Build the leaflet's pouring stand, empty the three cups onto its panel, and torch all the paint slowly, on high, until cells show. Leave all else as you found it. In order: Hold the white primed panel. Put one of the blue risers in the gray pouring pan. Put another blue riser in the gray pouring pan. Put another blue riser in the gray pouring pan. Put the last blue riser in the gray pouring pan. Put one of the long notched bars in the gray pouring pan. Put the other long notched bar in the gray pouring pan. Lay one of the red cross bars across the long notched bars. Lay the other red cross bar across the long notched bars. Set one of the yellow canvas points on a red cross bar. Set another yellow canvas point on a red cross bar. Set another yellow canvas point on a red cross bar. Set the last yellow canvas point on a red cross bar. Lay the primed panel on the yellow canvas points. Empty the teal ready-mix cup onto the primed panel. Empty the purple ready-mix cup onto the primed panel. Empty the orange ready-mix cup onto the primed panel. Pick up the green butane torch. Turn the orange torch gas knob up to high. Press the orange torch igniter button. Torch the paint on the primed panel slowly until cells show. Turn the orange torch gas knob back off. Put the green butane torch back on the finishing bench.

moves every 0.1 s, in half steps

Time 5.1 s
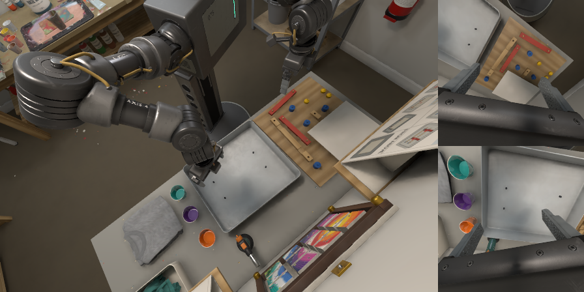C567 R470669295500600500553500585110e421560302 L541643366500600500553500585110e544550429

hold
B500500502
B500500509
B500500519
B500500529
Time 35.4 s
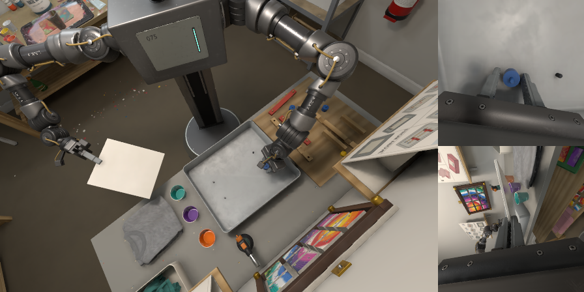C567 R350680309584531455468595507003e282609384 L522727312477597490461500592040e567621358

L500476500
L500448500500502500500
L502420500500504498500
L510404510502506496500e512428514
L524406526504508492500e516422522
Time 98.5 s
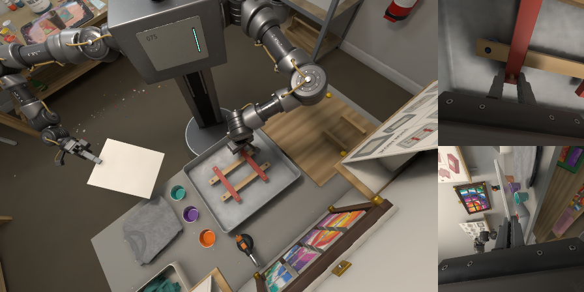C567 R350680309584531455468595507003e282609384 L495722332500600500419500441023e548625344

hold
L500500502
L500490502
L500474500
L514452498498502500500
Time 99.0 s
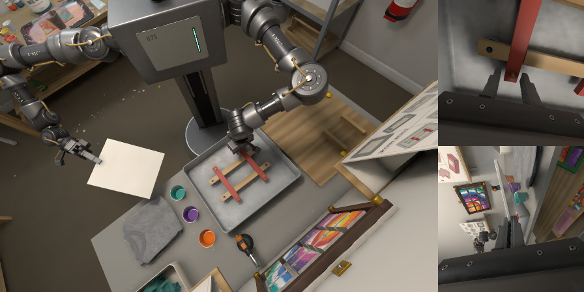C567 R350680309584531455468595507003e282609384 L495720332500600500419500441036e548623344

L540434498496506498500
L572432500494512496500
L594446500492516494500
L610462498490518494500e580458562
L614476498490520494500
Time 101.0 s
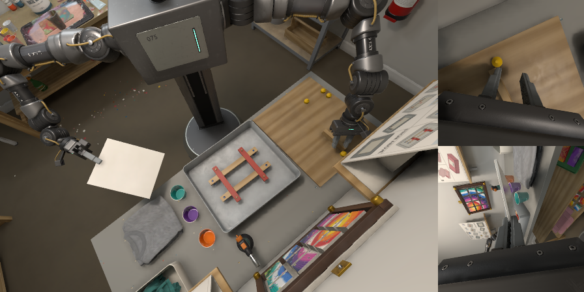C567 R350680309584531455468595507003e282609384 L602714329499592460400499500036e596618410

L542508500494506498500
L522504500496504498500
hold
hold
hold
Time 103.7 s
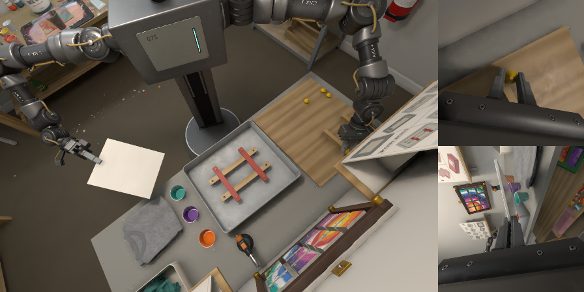C567 R350680309584531455468595507003e282609384 L608715324499590457400500503022e595620405

L436460486502484500500
L410472480502480500500e498482486
L400476476500478500500e494482472
L396476476500476500500e490488462
L398478478500474500500e486492450
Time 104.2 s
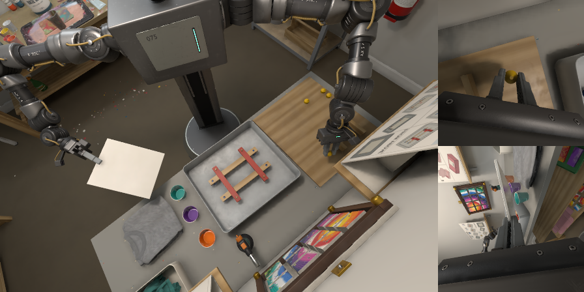C567 R350680309584531455468595507003e282609384 L583706318508591458402500482022e594616402

L396480478500474500500e480490434
L398480476500476500500
L398484478502476500500
L396488478502474502500
L394494478500474502500
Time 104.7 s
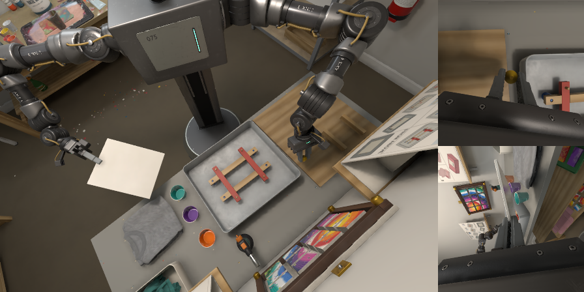C567 R350680309584531455468595507003e282609384 L559702313516591461407500463022e586613381

L394498478500474500500e426490388
L396504478500474500500
L394508476500474500500
L396518480500474500500e388492396
L402522480500476500500e384490406
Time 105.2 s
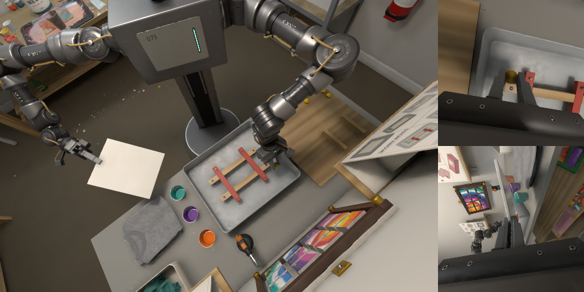C567 R350680309584532455468595507003e282609384 L531704307524591465418500443022e562612354

L418522482500480500500e394492426
L434520486500482500500e412498448
L456516492500488500500e440504468
L472510496500492502500e468508484
L488504500e488502494
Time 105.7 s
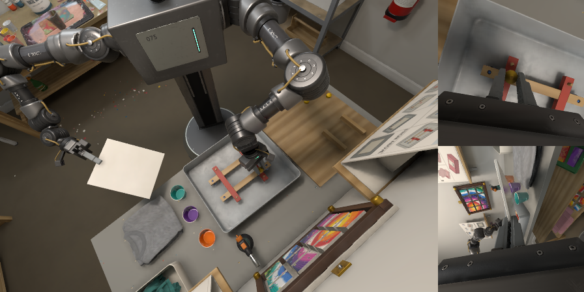C567 R350680309584531455468595507003e282609384 L516709304529591469427500432022e543612341

Le498502498
hold
hold
L512504488
L522510478
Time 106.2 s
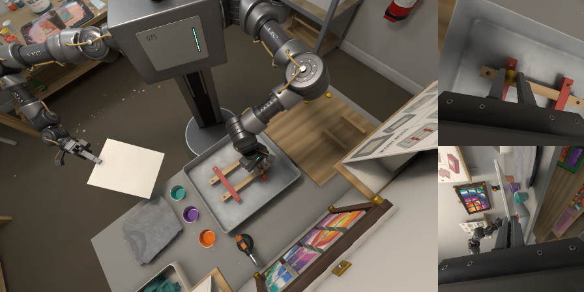C567 R350680309584531455468595507003e282609384 L517709302529591469427500432022e543612341

L524518476
L520520480
L512524488
L504526496
L500524502
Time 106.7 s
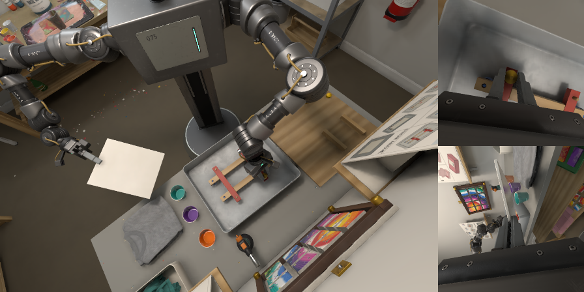C567 R350680309584531455468595507003e282609384 L520716299529591469427500432022e544617342

L500520502
L500512500
hold
L500500500
hold
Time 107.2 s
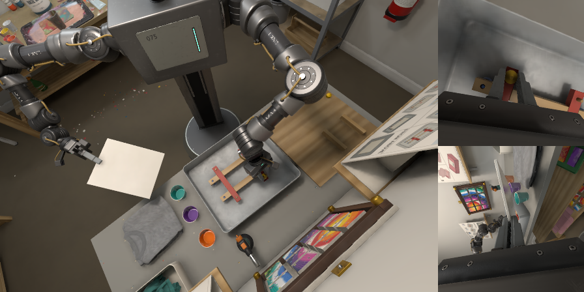C567 R350680309584531455468595507003e282609384 L520718299529591469427500432022e544619342

hold
L500500500500500500514
hold
hold
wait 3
L500498502
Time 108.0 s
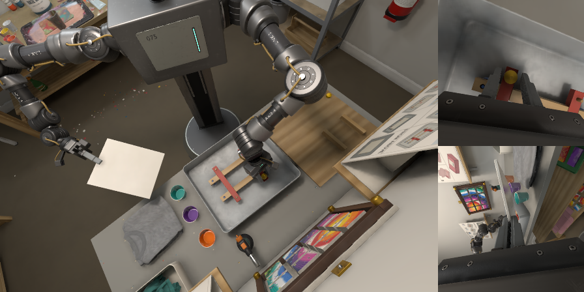C567 R350680309584531455468595507003e282609384 L520718299529591469427500432036e544619342

L500484502
L504464504500502500500
L516444522502506502500e530450514
L530436548506514504500
L544448574508520506500
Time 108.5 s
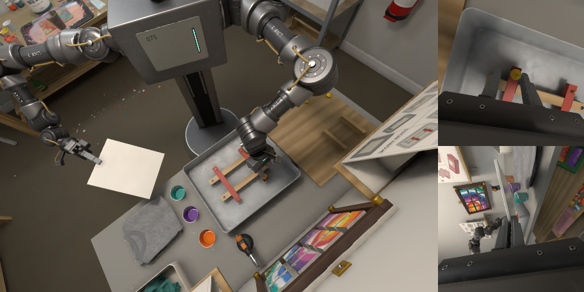C567 R350680309584531455468595507003e282609384 L523707303526592469424500435036e550610345

L556468590510526506500
L562484598512528508500
L562494600512528508500
L560498600512528506500
L560502600512528504500
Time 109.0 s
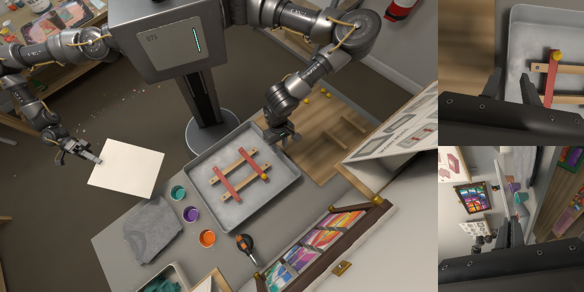C567 R350680309584531455468595507003e282609384 L538703328513595473410500456036e576606368

L560506600512528504500e574504612
L560512600514528504500
L560516600514528504500e558524622
L560520598514526502500e550538628
L562522598512526500500e538532626
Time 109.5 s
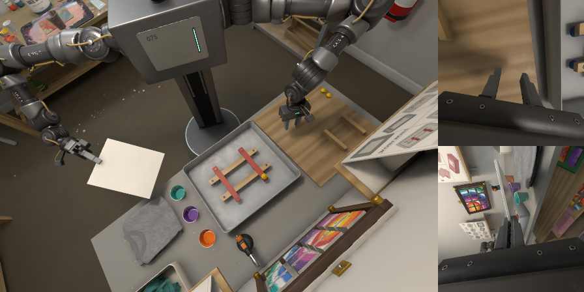C567 R350680309584531455468595507003e282609384 L553706354505598482402501479036e593611400

L564522600514528500500
L562520600514528500500
L560520598512528500500
L562520598512528500500
L560520596514526500500
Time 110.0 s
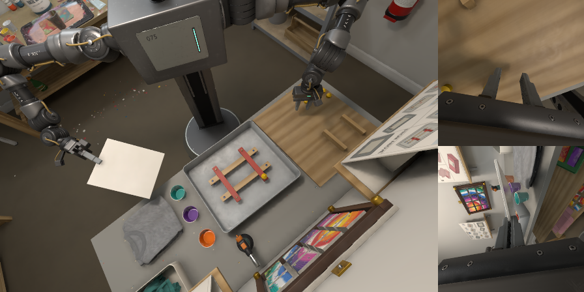C567 R350680309584531455468595507003e282609384 L569711380501600492400502505036e597616432

L552518584512524500500
L542514568510520500500
L530508548506514500500
L520506530504508500500
hold
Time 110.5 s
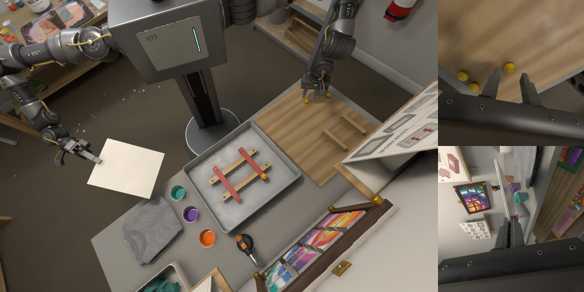C567 R350680309584531455468595507003e282609384 L579715396500600500402500520036e595619449

hold
L500500500
hold
L500502500
L502514500
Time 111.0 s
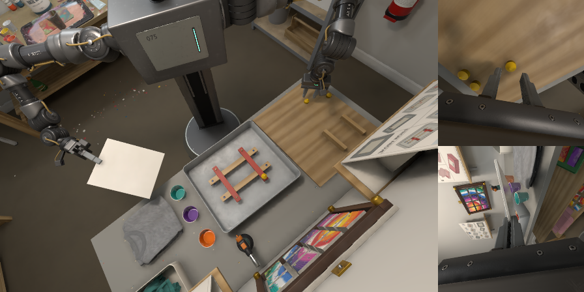C567 R350680309584531455468595507003e282609384 L580715397500600500402500520036e595619449

L502528500
L500540500
L500542498
L500536500
L500528500
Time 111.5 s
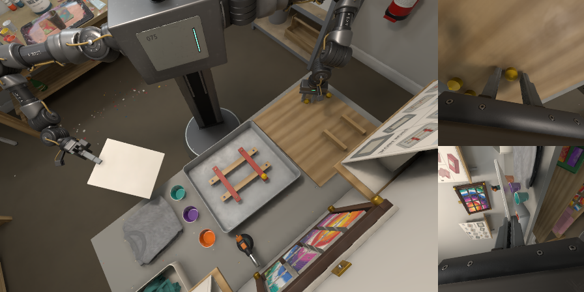C567 R350680309584531455468595507003e282609384 L580724396500600500402500520036e596619443

L500514502
L500504500
hold
L500500500500500500464
hold
hold
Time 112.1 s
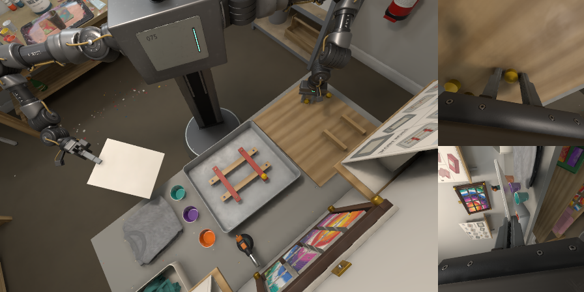C567 R350680309584531455468595507003e282609384 L580726397500600500402500520028e596619443

hold
hold
hold
L500498500
L500482500
L496464498
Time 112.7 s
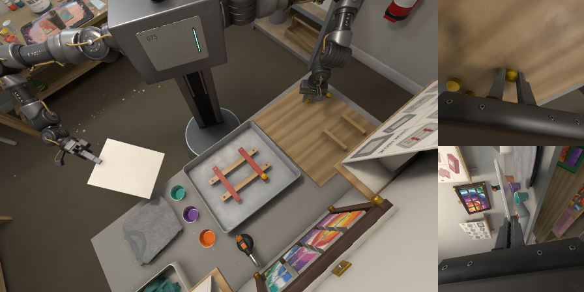C567 R350680309584531455468595507003e282609384 L580725397500600500402500520022e596619443

L482446480500496500500
L464438458500492500500
L446450434502488500500
L436468418502484500500
L430478412500484500500
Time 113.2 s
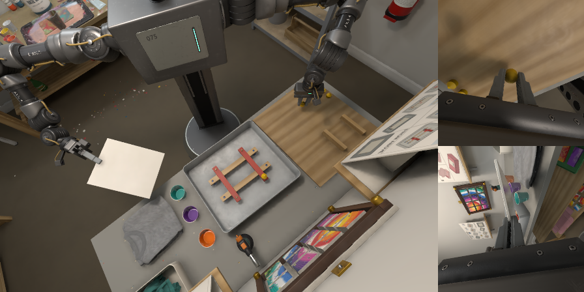C567 R350680309584531455468595507003e282609384 L568711382501600500401501511022e597617431

L428480412500482502500
L428478414500482502500
L428478414500482500500
L428478412500482500500
L430478412500482500500
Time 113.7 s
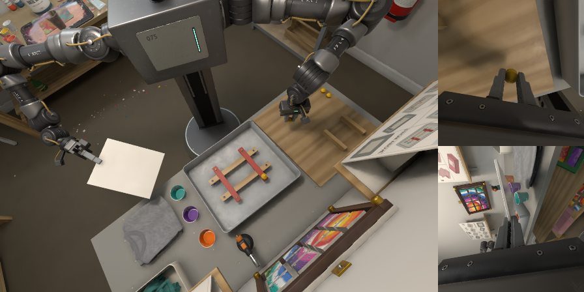C567 R350680309584531455468595507003e282609384 L549706359500600501400500495022e592614397

L428480412500484500500e452476386
L428484412498484500500e440470388
L428488410498482500500e436478396
L428494410500482502500e434488406
L428500412500484502500
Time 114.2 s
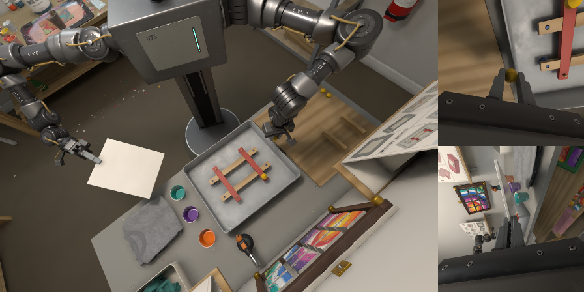C567 R350680309584531455468595507003e282609384 L530703335500600501402500479022e577609369

L430502410498484500500
L428506412498482500500
L428508412498482500500
L428512412500484500500
L428512410500484500500
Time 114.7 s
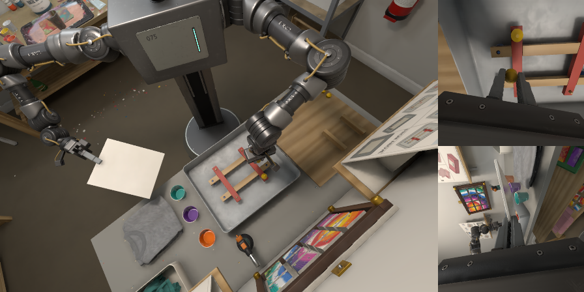C567 R350680309584531455468595507003e282609384 L511705312500600501407500464022e556611349

L430512412498482500500
L430512414498482500500
L430514414498484500500
L432514414498484500500
L440510424498486500500
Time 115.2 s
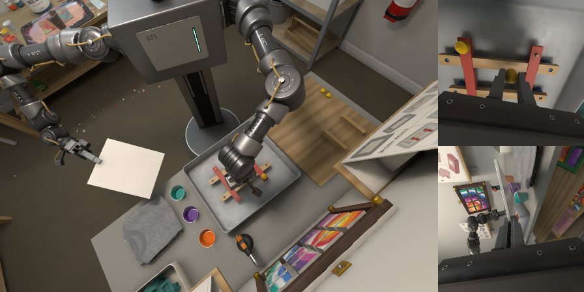C567 R350680309584532455468595507003e282609384 L493709289499600501413500450022e529616336

L452508438498488498500
L468506458498492498500
L482504474500494500500
L494502488
hold
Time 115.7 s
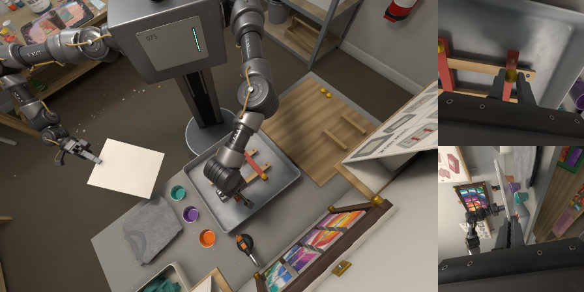C567 R350680309584531455468595507003e282609384 L486710281500600500416500445022e511620333

hold
hold
L508504492
L514512482
L514520482
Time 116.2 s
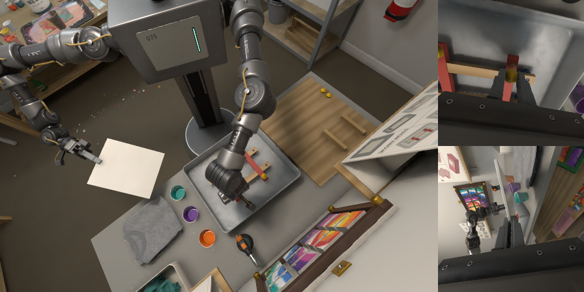C567 R350680309584531455468595507003e282609384 L488711279500600501416500445022e508621333

L508522486
L504524492
L502524498
L500522502
L502518500
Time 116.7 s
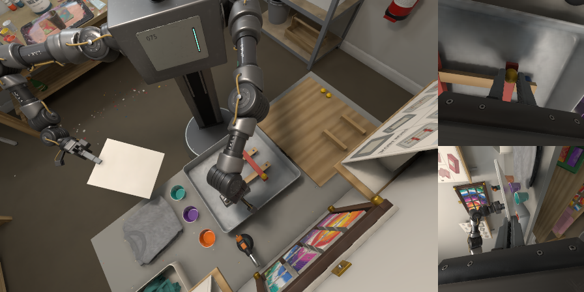C567 R350680309584531455468595507003e282609384 L489717277500600500416500445022e504626333

L502512500
hold
hold
L500500500500500500514
hold
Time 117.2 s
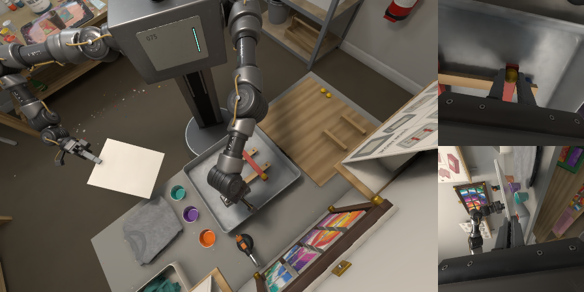C567 R350680309584531455468595507003e282609384 L489718277500600501416500445022e503627333

hold
hold
L500496500
L500482500
L504466504
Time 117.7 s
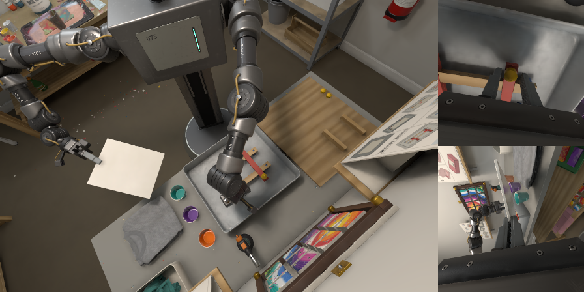C567 R350680309584531455468595507003e282609384 L489717277500600501416500445036e503626333

L522450522
L542444544e616442510
L564456564e638450518
L576476578500498500500e634456530
L580486586e628468542
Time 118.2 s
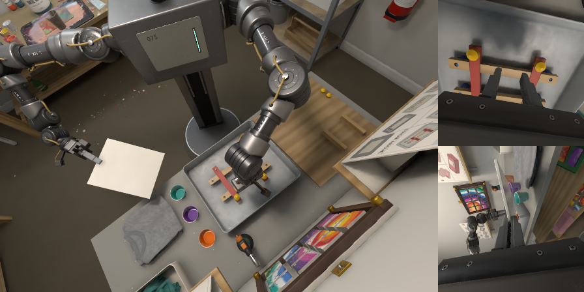C567 R350680309584531455468595507003e282609384 L503706291500600499417500445036e531614337

L578490586e616478548
L580492586502498500500e610486554
L580490584e600484558
L580492586502498500500e592488562
L580492584e590486568
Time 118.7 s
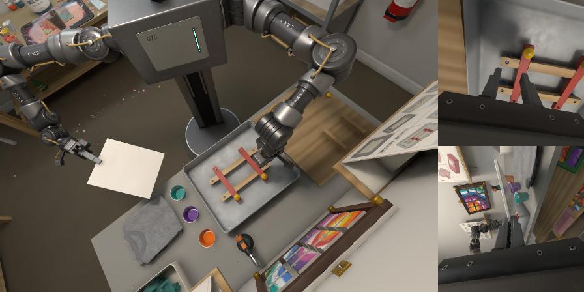C567 R350680309584531455468595507003e282609384 L521704311500600500417500444036e559609351

L580494584502498500500
L580496584
L578500584502498500500
L580502584
L580504582500498500500
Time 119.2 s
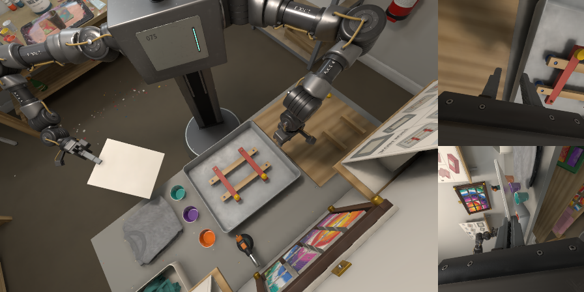C567 R350680309584531455468595507003e282608384 L544703335500600500418500442036e580609372

L578508582
L578512584500498500500
L578514584
L578514582500498500500e538506606
L578514582e534512612
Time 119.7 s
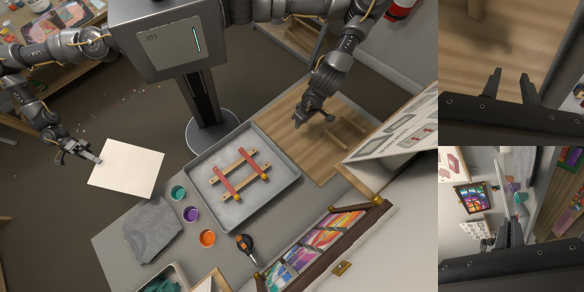C567 R350680309584531455468595507003e282609384 L562706355500600500419500441036e593611400

L578514582500498500500
L578516584502498500500
L578516582
L578516582500498500500
L578514580
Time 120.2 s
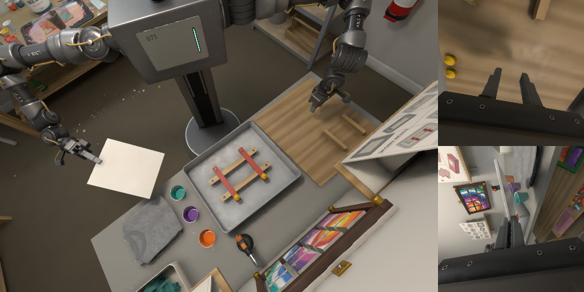C567 R350680309584531455468595507003e282609384 L585711378499600500420499440036e597616429

L576514582500498498500
L576514582
L576514578500498500500
L566512568500498500500
L554510556e486510546
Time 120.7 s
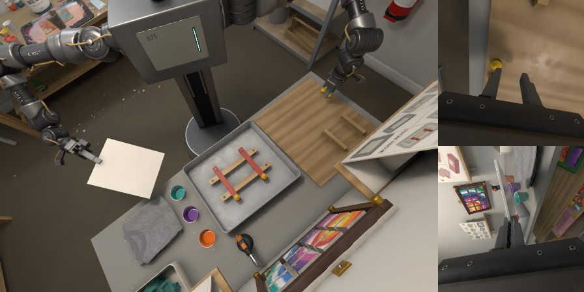C567 R350680309584531455468595507003e282609384 L603714398500600500421499439036e594618451

L536506540
L522504524
hold
L504500502
hold
hold
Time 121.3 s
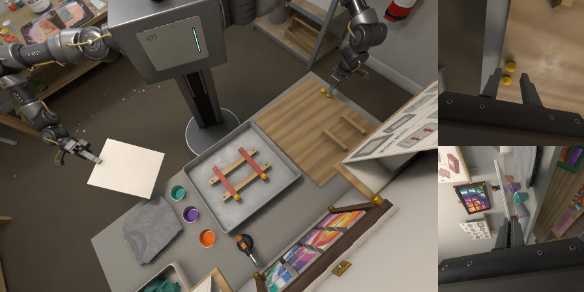C567 R350680309584531455468595507003e282609384 L608715403500600500421500439036e593619455

L500514500
L500530500
L500540500
L500544500
L500538500
